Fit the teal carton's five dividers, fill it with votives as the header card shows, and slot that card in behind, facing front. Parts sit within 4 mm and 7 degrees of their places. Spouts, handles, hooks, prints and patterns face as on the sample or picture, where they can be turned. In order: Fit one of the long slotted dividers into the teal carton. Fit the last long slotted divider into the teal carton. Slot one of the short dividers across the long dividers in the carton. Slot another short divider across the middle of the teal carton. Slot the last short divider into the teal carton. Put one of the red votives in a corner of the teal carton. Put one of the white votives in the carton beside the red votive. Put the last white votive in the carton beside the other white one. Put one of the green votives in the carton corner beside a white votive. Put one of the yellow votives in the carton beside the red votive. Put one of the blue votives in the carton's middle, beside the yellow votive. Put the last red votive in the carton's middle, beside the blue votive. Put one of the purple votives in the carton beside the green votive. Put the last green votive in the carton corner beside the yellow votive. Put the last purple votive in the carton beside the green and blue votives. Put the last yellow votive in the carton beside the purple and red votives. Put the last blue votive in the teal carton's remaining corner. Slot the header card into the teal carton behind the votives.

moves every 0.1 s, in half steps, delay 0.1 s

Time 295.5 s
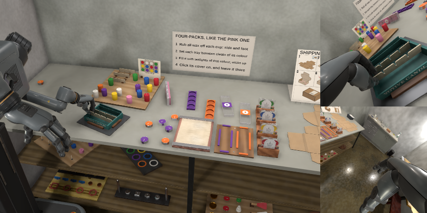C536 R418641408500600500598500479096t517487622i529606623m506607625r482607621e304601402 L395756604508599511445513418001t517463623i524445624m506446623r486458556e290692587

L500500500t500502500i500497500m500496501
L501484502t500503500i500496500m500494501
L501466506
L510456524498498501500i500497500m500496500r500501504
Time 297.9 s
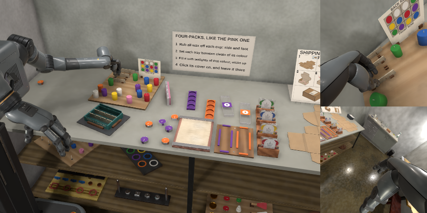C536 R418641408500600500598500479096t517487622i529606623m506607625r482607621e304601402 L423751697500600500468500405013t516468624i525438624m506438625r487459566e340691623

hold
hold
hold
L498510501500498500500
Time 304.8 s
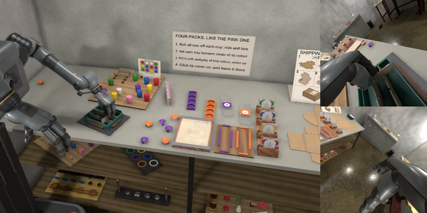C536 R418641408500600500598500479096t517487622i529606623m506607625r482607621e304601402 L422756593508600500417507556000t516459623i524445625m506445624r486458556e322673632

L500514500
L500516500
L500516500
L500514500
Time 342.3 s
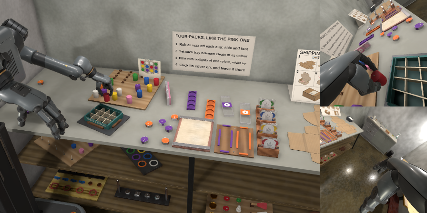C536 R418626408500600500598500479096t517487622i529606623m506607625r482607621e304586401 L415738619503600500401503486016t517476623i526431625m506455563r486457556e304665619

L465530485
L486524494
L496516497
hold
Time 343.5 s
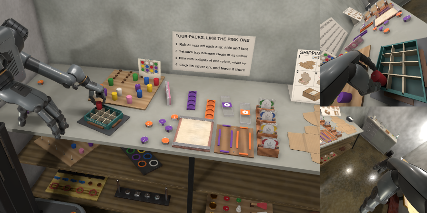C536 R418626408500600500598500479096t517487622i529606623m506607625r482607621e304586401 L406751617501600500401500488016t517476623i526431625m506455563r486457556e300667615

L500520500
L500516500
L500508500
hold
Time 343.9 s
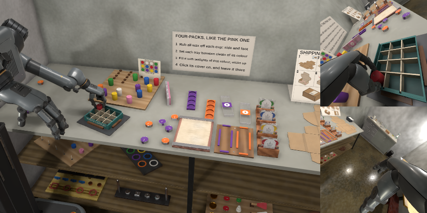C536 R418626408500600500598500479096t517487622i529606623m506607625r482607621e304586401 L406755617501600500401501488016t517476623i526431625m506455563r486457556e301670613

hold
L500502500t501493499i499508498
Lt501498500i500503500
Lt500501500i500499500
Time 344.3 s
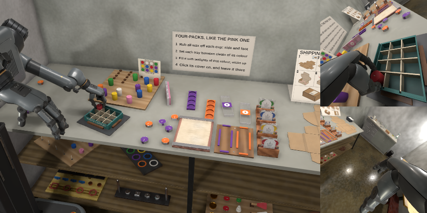C536 R418626408500600500598500479096t517487622i529606623m506607625r482607621e304586401 L406755617501600500401501488017t517477624i526431625m506455563r486457556e301670613

Lt500501500i500498500
Lt500501500i500498500
L500498500t500502500i500497500
L500484500t500502500
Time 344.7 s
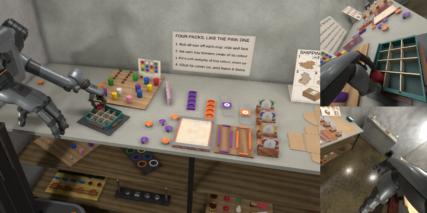C536 R418626408500600500598500479096t517487622i529606623m506607625r482607621e304586401 L406755617501600500401501488020t517478624i526428625m506455563r486457556e301670613

L502466504t500503500m500500502r500501502
L511458521500496500500m500501506r500501505
L522458542500492500500t500503500i500498500m500500506r500503506
L537468566500486500500m500500506r500502506
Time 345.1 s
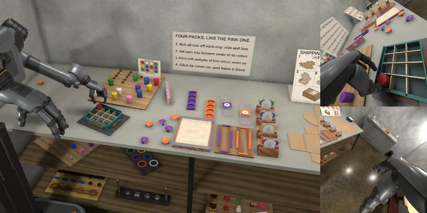C536 R418626408500600500598500479096t517487622i529606623m506607625r482607621e304586401 L408747621501600500401501485024t516481624i526426625m506456568r487459561e301666617

L549480585500480500500m500500506r500501505e542498532
L554490594501478502500r500500504
L554494594503480501500m500501504
L550498591503480501500
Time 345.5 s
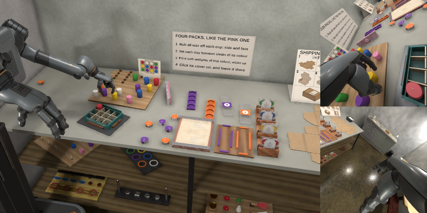C536 R418626408500600500598500479096t517487622i529606623m506607625r482607621e304586401 L418744638500600500404500472025t516482624i526425625m506456573r487460566e309666622

L548500586502480499500m500500501
L541504573502484499500
L534508559503486501500
L522512538
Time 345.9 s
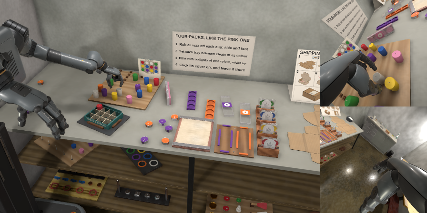C536 R418626408500600500598500479096t517487622i529606623m506607625r482607621e304586401 L428745657500600500409500459025t516482624i526425625m506456575r487460566e323669626

L510512519502496499500
L504508507
L500504500
hold
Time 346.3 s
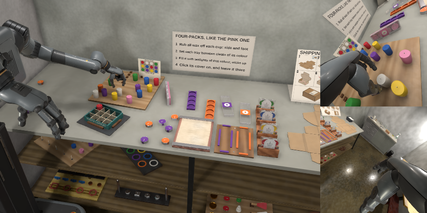C536 R418626408500600500598500479096t517487622i529606623m506607625r482607621e304586401 L430747659500600501410501457025t516482624i526425625m506456575r487460566e326670625

hold
L502510499
L502522499
L502528499
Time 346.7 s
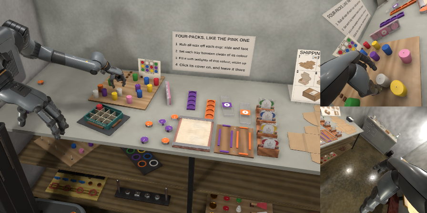C536 R418626408500600500598500479096t517487622i529606623m506607625r482607621e304586401 L430748659500600501410501457025t516482624i526425625m506456575r487460566e326671625

L502526499t501497500i500503500
L499522498t500495500i499505500
L499516498
L500508500t500496500i500505500
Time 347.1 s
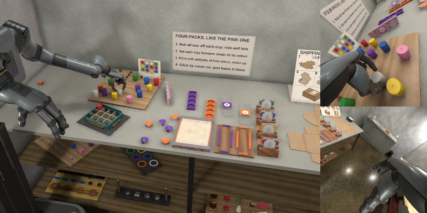C536 R418626408500600500598500479096t517487622i529606623m506607625r482607621e304586401 L430754659500600501410501457021t517479624i526428625m506456575r487460566e328673623

Lt500496500i499505500
Lt500501500i500503500
Lt501497499i500504499
Lt501492498i499507498m500500497r500500498
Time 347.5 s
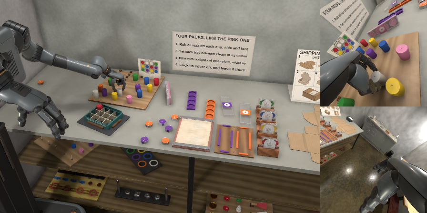C536 R418626408500600500598500479096t517487622i529606623m506607625r482607621e304586401 L430754659500600501410501457018t516478624i526431625m506456575r487460566e328674623

Lt501488498i499509497r500500497
Lm500500497
Li499510497m500500497r500500497
L500496500t502490498m500500497r500500497
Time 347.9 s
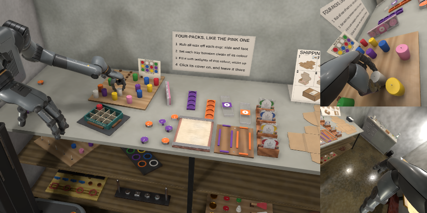C536 R418626408500600500598500479096t517487622i529606623m506607625r482607621e304586401 L430754659500600501410501457016t516476623i525432625m506456572r487460564e328674623

L500482500i499510498m500500497
L498464496m500500497r500500497
L494442485
L489424470500504500500m500500497r500499497
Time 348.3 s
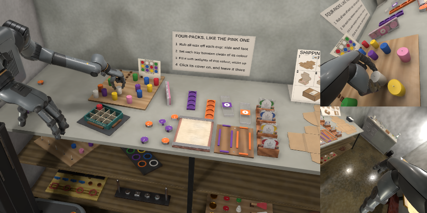C536 R418626408500600500598500479096t517487622i529606623m506607625r482607621e304586401 L430747658500600501410501457016t516476623i525432625m506456567r487460560e325671625

L483426446500508500500e456462514
L476440424498508501500t503490498m500500497r500499498
L471458411498510501500
L469474403498512501500
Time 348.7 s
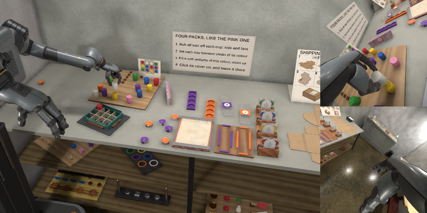C536 R418626408500600500598500479096t517487622i529606623m506607625r482607621e304586401 L426735645500600501408501462016t516476623i525432625m506456565r487459557e317666626

L467486400498512501500m500499499r500499499
L467494400498512501500
L469506403498512501500
L472520413498510501500e479512477
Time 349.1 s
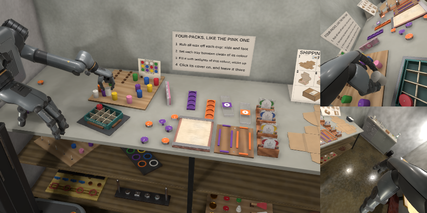C536 R418626408500600500598500479096t517487622i529606623m506607625r482607621e304586401 L419732624500600501405500470016t516476623i525432625m506455563r487458556e308666621

L479534434498508501500e489516479
L487544459
L494538480498502501500
L496526493498502501500
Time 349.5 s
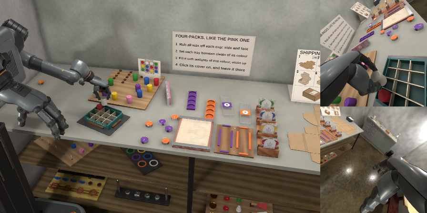C536 R418626408500600500598500479096t517487622i529606623m506607625r482607621e304586401 L415740611500600500403500474016t516476623i525432625m506455563r486458556e304670616

L499512498
L500504500
hold
hold
L500512500
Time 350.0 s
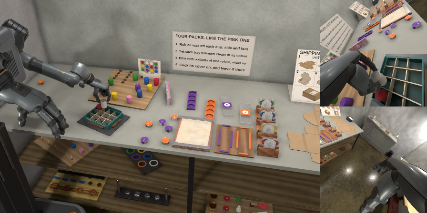C536 R418626408500600500598500479096t517487622i529606623m506607625r482607621e304586401 L415742611499600500403499475016t516476623i525432625m506455563r486458556e305671615

L500526500
L500534500
L500534500
L498532501
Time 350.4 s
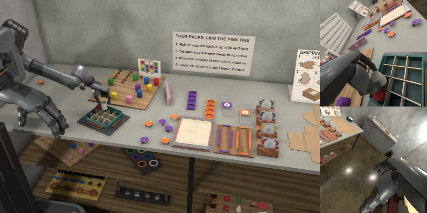C536 R418626408500600500598500479096t517487622i529606623m506607625r482607621e304586401 L415747611499600500403499475016t516476623i525432625m506455563r486458556e306673613

L500528500
L500524500
L500520500
L500510500
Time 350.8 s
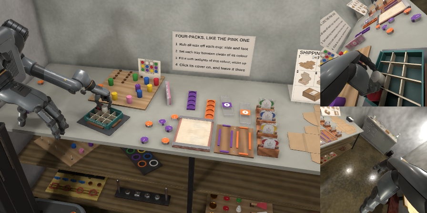C536 R418626408500600500598500479096t517487622i529606623m506607625r482607621e304586401 L415753611499600500403499475016t516476623i525432625m506455563r486458556e307676611

hold
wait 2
L500500500t501493499i499508498
L500502500t501498500i500503500
Lt500501500i500499500
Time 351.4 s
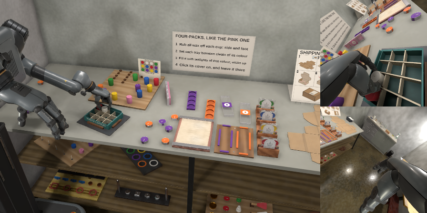C536 R418626408500600500598500479096t517487622i529606623m506607625r482607621e304586401 L415755611499600500403499475017t516477623i525432625m506455563r486458556e307677610

Lt500501500
Lt500501500i500498500
L500498500t500502500i500497500
L500484500t500503500i500497500
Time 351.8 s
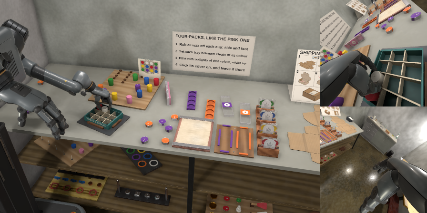C536 R418626408500600500598500479096t517487622i529606623m506607625r482607621e304586401 L415755611499600500403499475020t516478624i526430625m506455563r486458556e307677610

L500466504
L497456520500492500500i500498500m500501504r500501503
L494458540500484500500i500498500m500502507r500502506
L493470565500474500500t500502500i500498500m500502507r500502507
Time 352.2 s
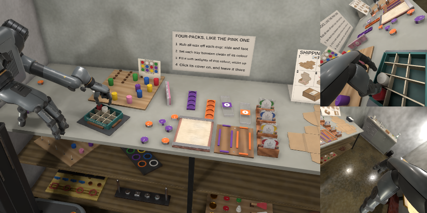C536 R418626408500600500598500479096t517487622i529606623m506607625r482607621e304586401 L414748614499600500404499471023t516481624i526427625m506456565r487459558e305674612

L489484583503468501500t501502500m500500506r500501506e495496498
L488492588502464499500m500499505r500500504
L485496587502464499500r500500503
L478498577500462500500
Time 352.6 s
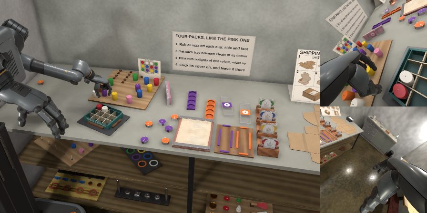C536 R418626408500600500598500479096t517487622i529606623m506607625r482607621e304586401 L412744631500600500414500449025t517483624i526425625m506456573r487460565e304673611

L470498568502462499500m500500501
L464498560503464501500
L459498551503464501500
L455500544502464499500
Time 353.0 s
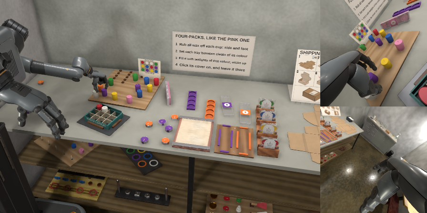C536 R418626408500600500598500479096t517487622i529606623m506607625r482607621e304586401 L404743647500600501434501425026t517483624i526425625m506456575r487460566e302677606

L453502536502466499500e485506476
L459506529501472502500e490504481
L467510524501478502500e495508482
L479514516502486499500
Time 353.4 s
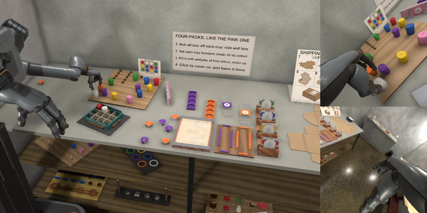C536 R418626408500600500598500479096t517487622i529606623m506607625r482607621e304586401 L395745654500600501452501413026t517483624i526425625m506456575r487460566e300678601

L490516507500492500500
L497510504
hold
hold
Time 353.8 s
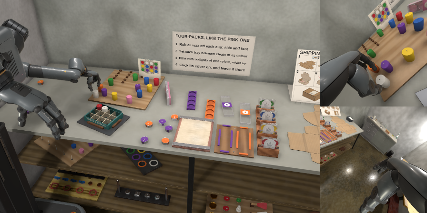C536 R418626408500600500598500479096t517487622i529606623m506607625r482607621e304586401 L393747655500600501455501411026t517483624i526425625m506456575r487460566e300679600

hold
L498510501
L498522501503500501500
L498528501
L500528500t500497500i500504500
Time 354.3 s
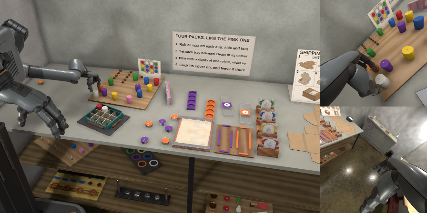C536 R418626408500600500598500479096t517487622i529606623m506607625r482607621e304586401 L393749655500600502455502411026t517483624i526425625m506456575r487460566e301680599

L500524500t500495500i500506500
L500518500t500495500
Lt500496500i500506500
Lt500496500i500506500
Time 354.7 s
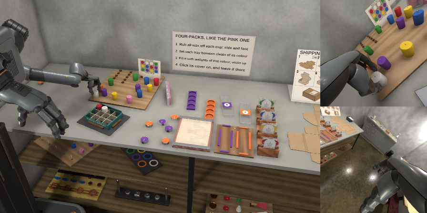C536 R418626408500600500598500479096t517487622i529606623m506607625r482607621e304586401 L393755655500600502455502411019t517479624i526430625m506456575r487460566e302682598

Lt500499500i500503500
Lt501495499i500505498m500500499r500500499
Lt501491498i499509497m500500497r500500497
Lt501489498i499510497
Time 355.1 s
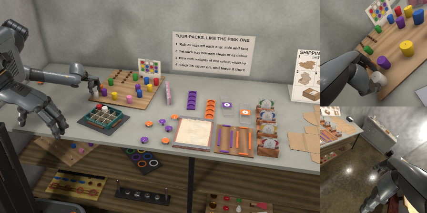C536 R418626408500600500598500479096t517487622i529606623m506607625r482607621e304586401 L393754655500600502455502411017t517478624i525432625m506456574r487460566e302682598

Lt501488498i499511498m500500497r500500497
Li499511497m500500497r500500497
L499498498t502489498m500500497r500500497
L500484496500502500500m500500497r500500497
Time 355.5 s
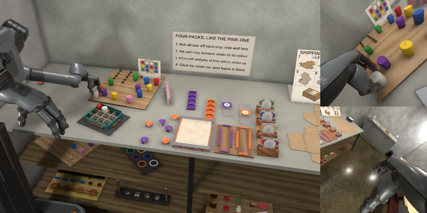C536 R418626408500600500598500479096t517487622i529606623m506607625r482607621e304586401 L393754655500600502455502411016t516477624i525433625m506456570r487460562e302682598

L503468489500506500500
L507458467500516500500m500500497r500499497
L511454444498526501500e470470511
L513460430498532501500e469466514
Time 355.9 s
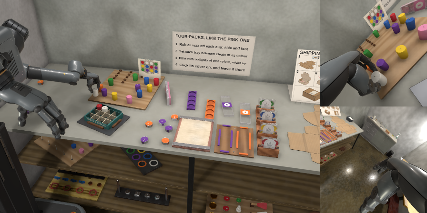C536 R418626408500600500598500479096t517487622i529606623m506607625r482607621e304586401 L394746649500600502445502416016t516477624i525433625m506456566r487459558e297678599

L516466424498534501500m500500497r500499499e475470513
L525472423498536501500e484476517
L533472426500536500500e496480522
L540472427500536500500m500499499r500499499
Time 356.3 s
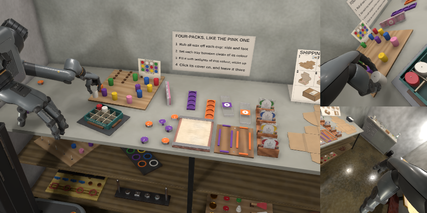C536 R418626408500600500598500479096t517487622i529606623m506607625r482607621e304586401 L399740634499600502427501431016t516477624i525433625m506456564r487458557e294674601

L549472429498536501500
L560474430498536501500
L567476430497536499500
L569488434498536501500
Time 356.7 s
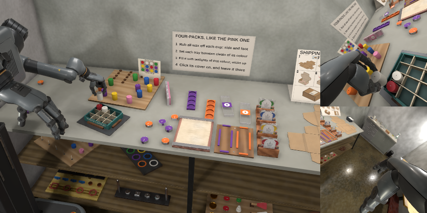C536 R418626408500600500598500479096t517487622i529606623m506607625r482607621e304586401 L412734616499600502410500456017t516477624i525433625m506455563r486457556e301672610

L565504439498532501500
L548524454498524501500
L528538472499514498500e531514508
L511536487499506498500e516510501
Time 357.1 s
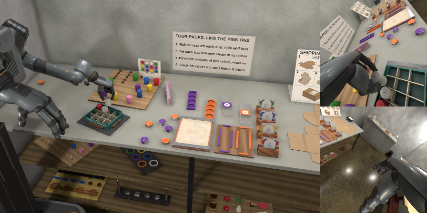C536 R418626408500600500598500479096t517487622i529606623m506607625r482607621e304586401 L423739606499600502404500474017t516477624i525433625m506455563r486457556e312676615

L503526496e506508494
L500512500500502500500e502504495
Le499502498
hold
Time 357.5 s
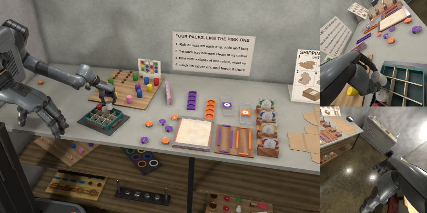C536 R418626408500600500598500479096t517487622i529606623m506607625r482607621e304586401 L423742606499600502403500475017t516477624i525433625m506455563r486457556e313677614

hold
L500512500
L498526501
L498534501
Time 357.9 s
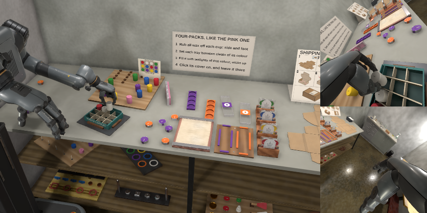C536 R418626408500600500598500479096t517487622i529606623m506607625r482607621e304586401 L423745606499600502403500475017t516477624i525433625m506455563r486457556e313678613

L500536500t503489498
L500534500
L500528500
L500524500
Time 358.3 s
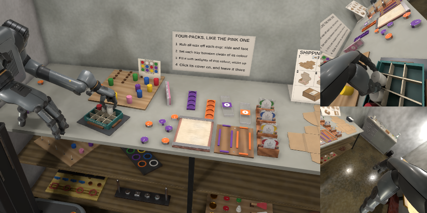C536 R418626408500600500598500479096t517487622i529606623m506607625r482607621e304586401 L423751606499600502403499475017t517477624i525433625m506455563r486457556e314680611

L499518498
L499510498
hold
hold
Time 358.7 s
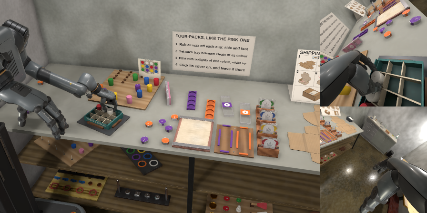C536 R418626408500600500598500479096t517487622i529606623m506607625r482607621e304586401 L423755606499600502403500475017t517478624i525433625m506455563r486457556e314682609

L498500501t502492498i499508498
L498502501t501497500i500503500
Lt500501500i500499500
Lt500501500i500499500
Lt500502500i500498500
L501496502t500502500i500498500
